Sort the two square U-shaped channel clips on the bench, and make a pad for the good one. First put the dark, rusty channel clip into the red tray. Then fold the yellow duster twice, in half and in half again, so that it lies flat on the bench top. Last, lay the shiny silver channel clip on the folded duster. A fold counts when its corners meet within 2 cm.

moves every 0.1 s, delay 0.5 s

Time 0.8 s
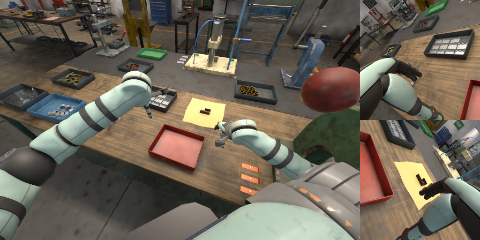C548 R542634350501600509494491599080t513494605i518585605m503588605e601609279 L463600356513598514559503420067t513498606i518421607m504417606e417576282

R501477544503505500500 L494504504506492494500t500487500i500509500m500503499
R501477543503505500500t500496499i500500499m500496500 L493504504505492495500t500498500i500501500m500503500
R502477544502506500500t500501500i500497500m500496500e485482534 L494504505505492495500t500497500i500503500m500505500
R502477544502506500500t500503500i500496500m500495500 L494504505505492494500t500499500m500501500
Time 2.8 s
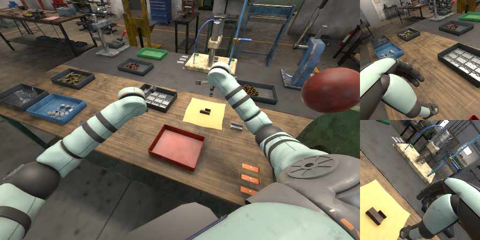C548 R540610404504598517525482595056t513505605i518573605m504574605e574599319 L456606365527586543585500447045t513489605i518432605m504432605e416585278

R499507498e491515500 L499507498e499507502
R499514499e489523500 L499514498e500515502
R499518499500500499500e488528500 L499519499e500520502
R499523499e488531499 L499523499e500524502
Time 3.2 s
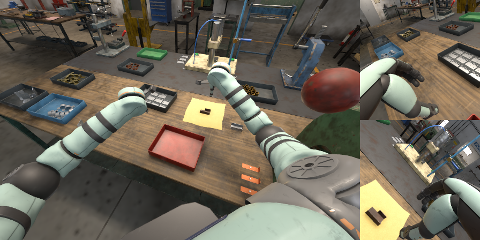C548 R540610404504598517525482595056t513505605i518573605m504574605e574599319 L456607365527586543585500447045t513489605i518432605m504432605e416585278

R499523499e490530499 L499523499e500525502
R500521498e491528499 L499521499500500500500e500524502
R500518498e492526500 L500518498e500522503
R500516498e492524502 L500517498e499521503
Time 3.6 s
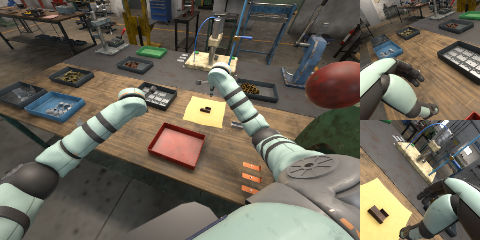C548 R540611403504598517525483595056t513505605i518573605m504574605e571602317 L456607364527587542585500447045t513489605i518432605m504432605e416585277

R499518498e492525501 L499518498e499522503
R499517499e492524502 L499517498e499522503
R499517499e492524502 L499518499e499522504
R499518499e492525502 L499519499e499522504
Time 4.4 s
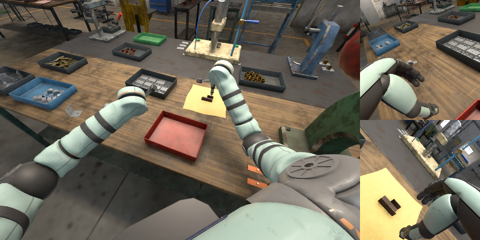C550 R542611399505598517525483595056t513505605i518573605m504574605e566608312 L458608359527587542585500447045t513489605i518432605m504432605e417587274

R499517498e489525502 L500517498e499523505
R499516498e487525503 L499516499e499523505
R500514499e484525503 L500515499e499523505
R500510499e482524505 L500511498e499522506
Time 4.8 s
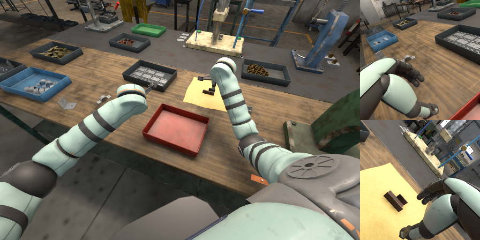C551 R544610395504598517525483595056t513505605i518573605m504574605e564610308 L460607356527587542585500447045t513489605i518432605m504432605e418587272

R500505498e482517504 L500505498e499514505
Re486507502 L500500498
hold
R500498497
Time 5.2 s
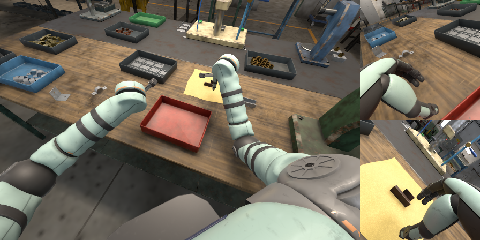C553 R546609391504598517525483595056t513505605i518573605m504574605e560612305 L462605352527587542585500447045t513489605i518432605m504432605e419588270

hold
R499500499
R499500504 L499501500t500499500i500501500
R498500516 L498505501t500493500i500504500m500502500
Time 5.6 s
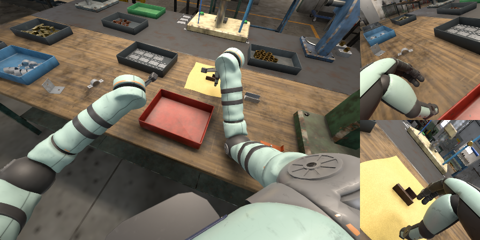C554 R548606389505598517525482595056t513505605i518573605m504574605e556612303 L463602350527587542585500447045t513489605i518432605m504432605e420588269

R498500529 L498509501t500497500i500503500m500503500
R498500540500501500500 L499511502t500493499i500505499
R498500544 L499511502t500500499i500501500m500501500
R498500539 L498510502t500499500i500501500m500501500
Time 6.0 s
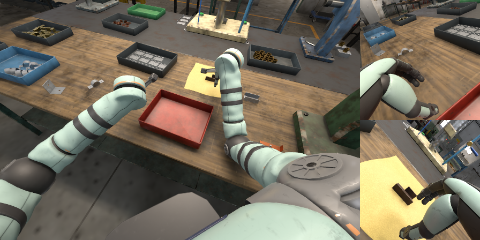C554 R547606390505598517525483595056t513505605i518573605m504574605e556612304 L463603350527587542585500447044t513489605i518432605m504432605e420588270

R499499529 L498508501t501489498i500507499m500505499
R500498515 L499504499t500499500i500502500m500503500
Lt500493499i500505500m500503500
Lt499505501i500498501m500500501
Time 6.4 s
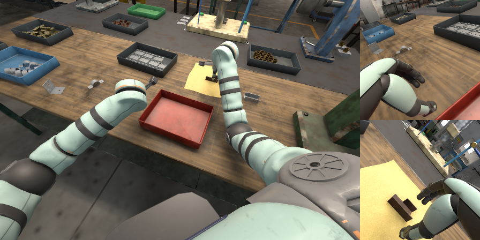C554 R546607406505599516526484595056t513505605i518573605m504574605e556602314 L463607351527587542585500447035t513483604i518437605m504435605e420589269

hold
Re506497502 L500499499
R498498499e518493503
Re528487505
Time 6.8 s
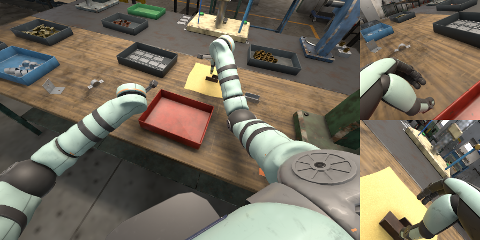C554 R546607415505599516526483595056t513505605i518573605m504574605e556596319 L463610352527587542585500447027t513479604i518441605m504438605e420590268

Re531483505
R500498498500500501500e530479505
Re527476505
Re524473506
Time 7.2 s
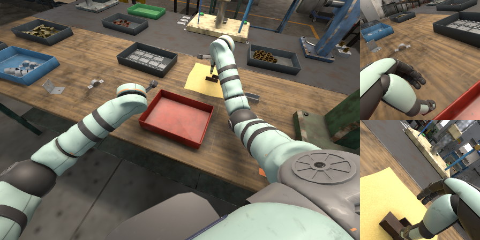C554 R546607415505598517526483595056t513505605i518573605m504574605e560595319 L463610352527587542585500447032t512483604i518439606m504438606e420589269

Re521471506
R500498499e514477504
hold
R500498498
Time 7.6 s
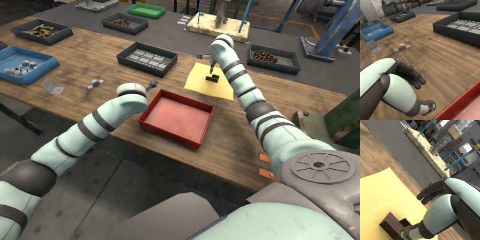C554 R546607415505598517526482595056t513505605i518573605m504574605e573587321 L463610352527587542585500447032t512483604i518439606m504438606e420589269

hold
hold
R506505498500502500500t500501500i500499500m500499500
R513513497500504500500t500502500i500498500
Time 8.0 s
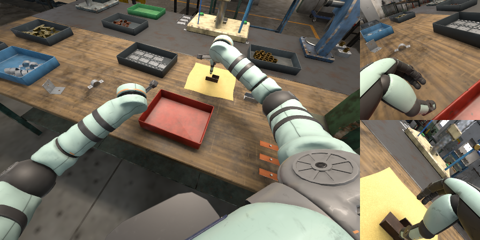C554 R546607415505598517526483595056t513505605i518573605m504574605e579578323 L463610352527587542585500447032t512483604i518439606m504438606e420590269

R516518497500504500500t500507500i500494500m500497500
R516520498500504500500t500502500i500498500
R511519499500504500500t500503500i500497500
R506518500t500499499i500501500m500499500
R502516501m500499500
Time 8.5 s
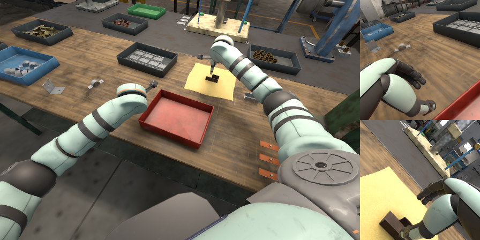C554 R548609414505599516528483594055t513506605i518573605m504574605e581579322 L463610352527587542585500447032t512483604i518439606m504438606e420590269

R501513501t500499500
R500507500
hold
Rt500505500i500495500m500495500 L500499500500500501500
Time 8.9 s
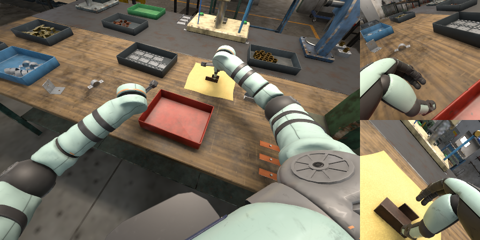C554 R554619414505599516534483593048t513510605i518569605m504571605e581582320 L462610352527587542585500447032t512483604i518439606m504438606e419590269

Rt500505500
Ri500495500m500495500
Rt500504500i500495500m500495500
Rt500504500i500495500m500495500
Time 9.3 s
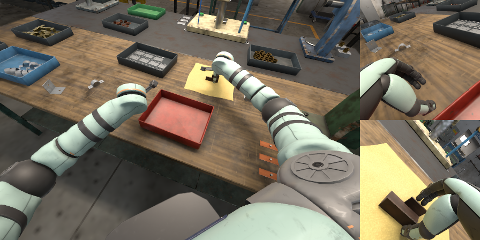C554 R555623416505599516534483593049t513509604i518570605m504570605e580583321 L463610352527586542585500447032t512483604i518439606m504438606e420590269

Rt500504500i500495500m500495500
Rt500499500i500495500m499500500
Rt501500500i500499500m500499500
Rt501507499i500495499m500497499
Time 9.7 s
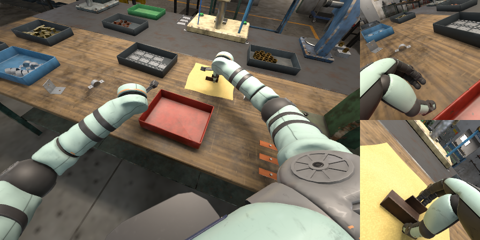C554 R554623416505599515534484593039t512513604i518565605m504565605e580583321 L463610352526587542585500447032t512483604i518439606m504438606e420589269

Rt501514498i500492498m500495499
Rt501517497i500489497m500494498
Rm500494498
Rt502516497
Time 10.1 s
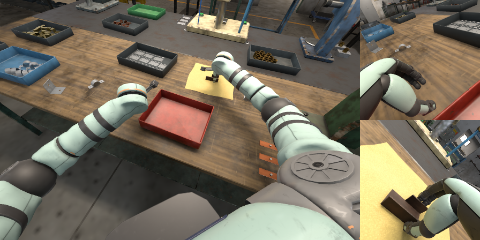C554 R555623416505599515534484593035t512514604i518560606m503562605e580583321 L463610352526587542585500447032t512483604i518439606m504438606e420589269

hold
hold
R500489499 L500499499
R500476499 L501499498500500499500
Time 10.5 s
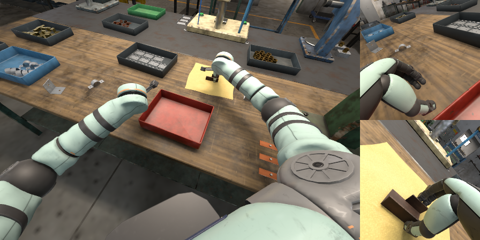C554 R555623416505599515534484593032t512516604i518559605m503561605e580583321 L463610352526587542585500447032t512483604i518439606m504438606e420589269

R497464496501498500500
R494460490501495500500e511486501 L501498497501500499500
R488467481501490500500
R482479474500485500500 L501499497
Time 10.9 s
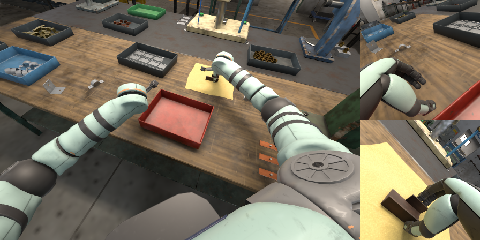C554 R555622415505599515534484593032t513515604i518559605m503560605e580583321 L463610352526587542585500447032t512483604i518439606m504438606e420589269

R480489472500482500500 L502499497500501499500
R479496472500481500500
R479498471499481500500 L501499498501500499500
R479498471499481500500 L502499498
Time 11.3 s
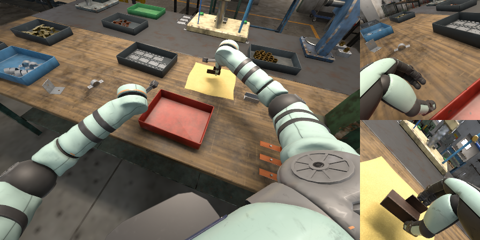C554 R552608411504598517526482595032t513515604i518559605m503560605e586578320 L463610352527586543585500447032t512483604i518439606m504438606e420590268

R479498471500482500500 L502499497
R478499471500482501500 L501498497500501499500t500499500m500501500
R479498471499481501500 L502498497
R479498471499481500500 L502499498501500499500
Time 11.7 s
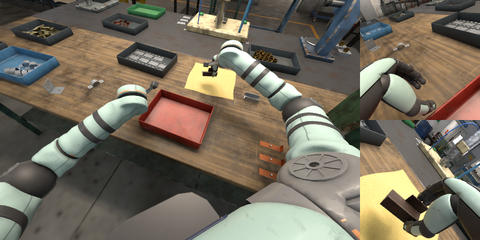C554 R543605399500598518499482598032t513515604i518559605m503560605e594578315 L464610351529586543584499446032t512483604i518439606m504438606e420590268

R479499471500481500500 L502499498501500498500
R478499471500481501500 L502499497
R479498471499482501500 L502499497501500499500
R479498471499482500500 L502499497501501499500
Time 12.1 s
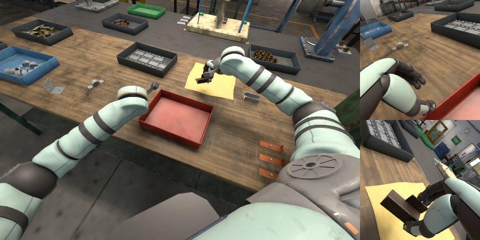C554 R534605387495598517472482594032t513515604i518559605m503560605e599577311 L465610351530585543584498446031t512483604i518439606m504439606e420591268

R479499471500481500500 L502499497
R478499471500481500500 L502499497501500499500
R478498471499481500500 Le499498501
R479499472499481501500 L501498498500500499500
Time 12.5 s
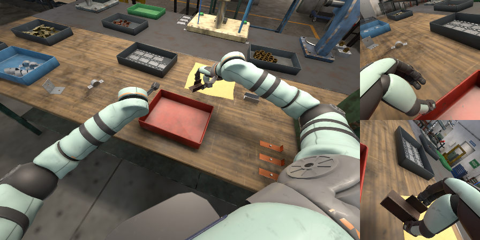C554 R524605375490598515447482583032t513515604i518559605m503560605e602576309 L466610350531584544584497446031t512482604i518439606m504439606e420592268

R479501472500482501500 L501498498500501499500
R479505473500483500500 L502499498
R484514479499486500500 L502499497501500499500
R490524486499491500500
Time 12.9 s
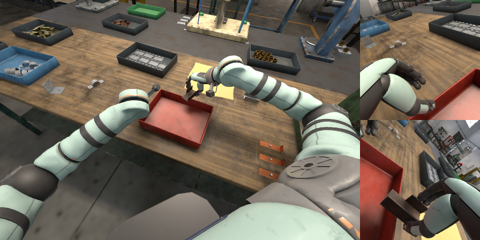C554 R515605363487599512426483565032t513515604i518559605m503560605e603576308 L467611350533583545584497445031t512482604i518439606m504439606e420592267

R495527493500496500500 L501499498
R499525497 L501499498500500499500
R500519498 L501499498
R500513498t501513498i499492498m500496499 L501498498
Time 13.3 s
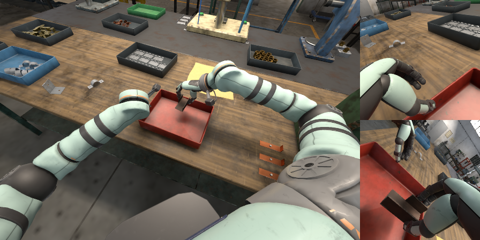C554 R507609352485599508412483545032t513515604i518559605m503560605e601579309 L468611349534583545583496445031t512482604i518439606m504439606e420592267

R500506499t500504500i500497500m500499500
Rt500499500i500501500m500501500
Ri500501500m500501500
Rt500498500i500501500m500501500
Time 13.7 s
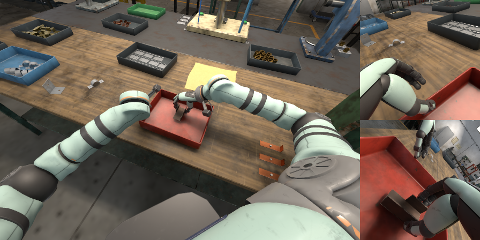C554 R506620351484598507411483542032t513515604i518559605m503560605e599585306 L469611349535582545583495445031t512482604i518439606m504439606e420592267

Rt500497500i500502500m500502500
Rt500494500i500506500m500505500
Rt500493501i500507500m500505500
Rt500492501i500504500
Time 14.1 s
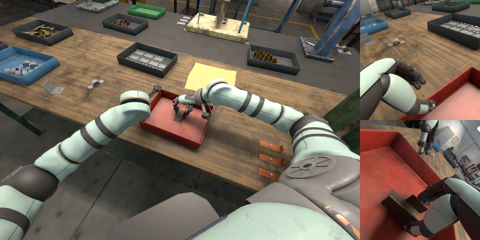C554 R506622351484599507411483542034t513515604i518561605m503562605e599586306 L469611349535582545583495445031t512482604i518439606m504439606e420592267

Rt500491501
hold
Rt500492500
R500501498t499492500
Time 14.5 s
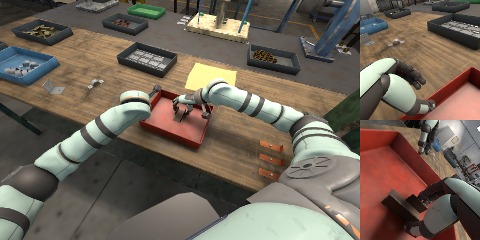C554 R506622351484599507411483542040t513514604i518567605m503567605e599586306 L469611349535582545583495445031t512482604i518439606m504439606e420592267

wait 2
R500490499t500492500i500501500m500501500 L502505502i500501500m500501500
R500479499t500492500i500502500m500502500 L505512506
R501470500t501500500e502487506 L507514507t500499500
R503467502t501501500 L507513506501499500500i500501500
R510470512500499499500t501507500i500497500m500499500 L503507502
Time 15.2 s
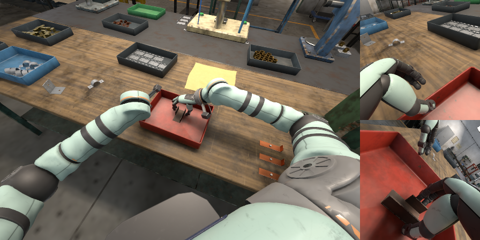C554 R506622351485599507411483542046t512509605i518568605m503568605e599586307 L469611349535582545583495445031t512482604i518439606m504439606e420592267

R517477522499498498500t500504500i500501500m500501500 Lt500498500i500503500m500504500
R524489530498498497500i500499500m501500500 Lt500495500i500506500m500506500
R528500535499498497500i500502500m500501500 Li500506500m500506500
R530505536499498496500 Lt500496500i500506500m500506500
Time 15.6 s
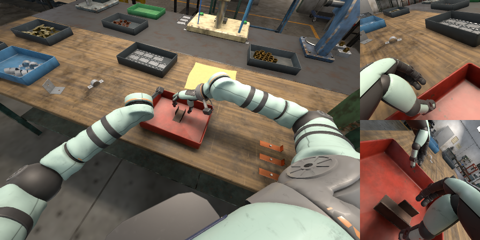C554 R506613351484599507411483542054t513504605i518570605m503570605e600580308 L472616352535582545583495445029t512482604i518440606m504440606e423593268

R530506536499498496500 Lt500496500i500506500m500506500
R530506536499498496500 Lt500496500i500506500m500506500
R530505536499497496500 Lt500496500i500506499m500506499
R529506536499497496500 Lt500496500i500507499m500506499
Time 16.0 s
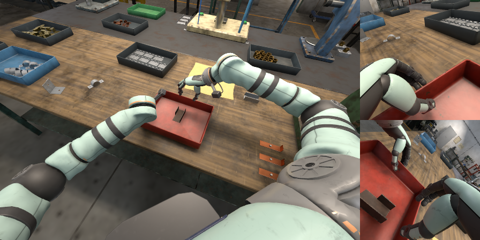C554 R515606362488599505409487540049t513508605i518569605m504570605e601573311 L472618353535582546584495445022t513479604i518444606m504444606e424593268

R529506536499498495500 Lt500495500i500502500m500506500
R527505533500499495500 Lt500495500m500502500
R522503527500499496500 Lt500495500m500499500
R513501514 Li500500499
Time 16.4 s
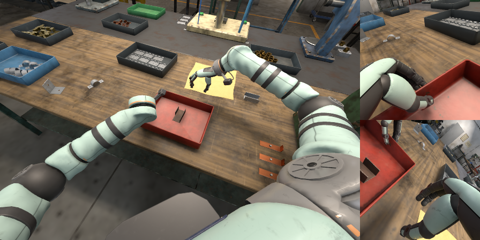C554 R529609379493600502407492536050t513508605i518570605m503570605e597573314 L472618353535582546584495445010t513474604i518451606m504451606e424593268

Lt500497499i500505499m500504499
R500499499 Lt501494497i499508497m500506497
Lt501491496i499510496m500507497
hold
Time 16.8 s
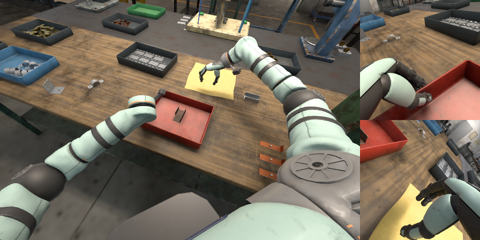C554 R541612394498600500406498533050t513508605i518570605m503570605e587572321 L472618352535582546584495445002t513469605i518453606m504455606e424593268

R499498498 L498498500t501490496i500507497m500504498
L486498504i500506498
L472498508t501489496m500503499e483491500
L464498511i499504499
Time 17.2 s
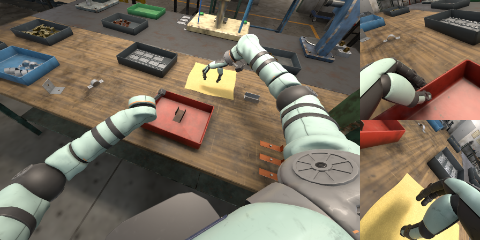C554 R544613397499600500405499533050t513508605i518570605m503570605e586572322 L472618352535582546584495445000t513468604i517455605m504456605e424593268

L463498512
L463498512
R500499498 L464498511500500500500t500487496
R501508498500499500500 L464498511
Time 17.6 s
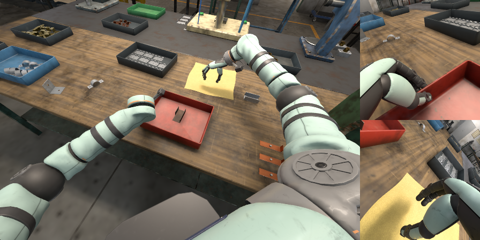C554 R543613397499600500406499533050t513508605i518570605m503570605e586572322 L468618354535582546583495445000t513470604i518456605m503458604e420591268

R500517499 L464498512e487488499
R500521500 L464498512e488488500
R500521499 L463498511e490490500
R500516498 L463498511e491491500
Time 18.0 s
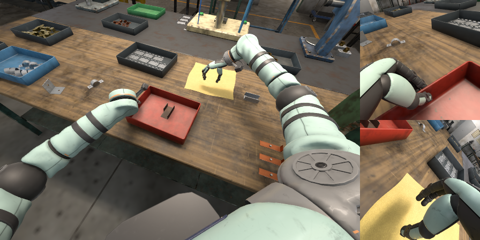C554 R543613397499600500406499533050t513508605i518570605m503570605e586572322 L454618359535582546583495445000t513470604i517456605m503458605e413588266

R499510498 L463498511e493490501
R499505498 L464498511
L464498512
L465498512
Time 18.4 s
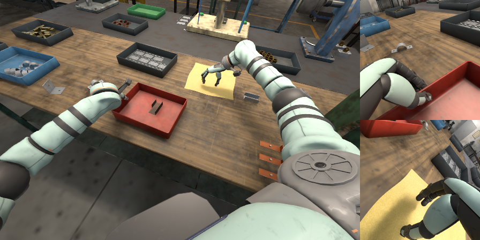C554 R544621397499600500405499532050t513508605i518570605m503570605e584576322 L439618365535582545583495445000t513469605i517456605m503458605e407584266

Rt501502500i500501500 L466498512t500490496m500502499
Rt501502500m501501501 L465498512t500489496
L468498511t500493498i500503499m500501500
L480498506t500497500i500501500
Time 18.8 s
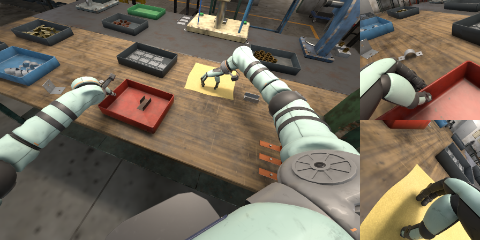C554 R544624398499600500405499532051t512507604i518570605m503570605e583577322 L424618371535582545583495445000t513469605i517456605m503457605e405580267

Rt501503500m500502501 L493498502t501500500i500499500m500499500
Rt501503500 Lt500501500i500498500
Lt500501499i500497500m500497500
Lt500501499i500497500m500497500
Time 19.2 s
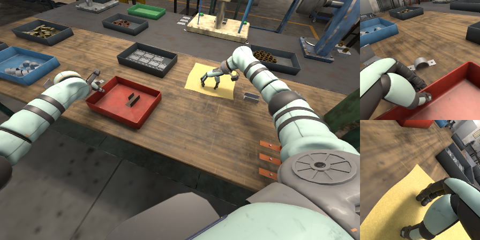C554 R544624398499600500405499532051t512507604i518570605m503570605e583577322 L409618376535582545583495445000t512469604i517456605m503457605e406576269

Rt502503501 L500499499t500505499i500494500m500492500
Lt500510500i500489500m500488500
Rt502504501i499501500 Li500488500m500487500
Rt502504500m500503501 Lt500505500
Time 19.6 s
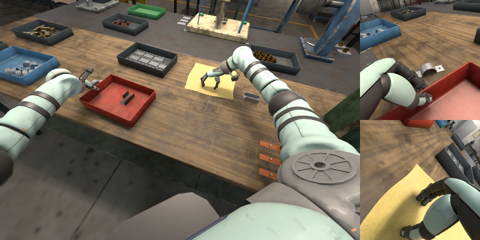C554 R544624398499600501405499532051t512507604i518570605m504570605e583577322 L406617377535582546583495445003t513472605i517455605m503456605e406575270

Ri500501500 Li501496500
Ri501500500
hold
hold
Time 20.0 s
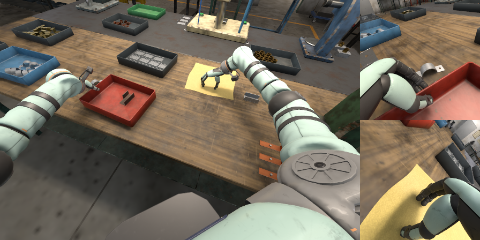C554 R544624398499600501405499532051t512507605i518570605m504570605e583577322 L406617377535582546584495445019t513478604i517446605m503446605e406575270

hold
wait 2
Rt502504500 L501499500
hold
L501499500
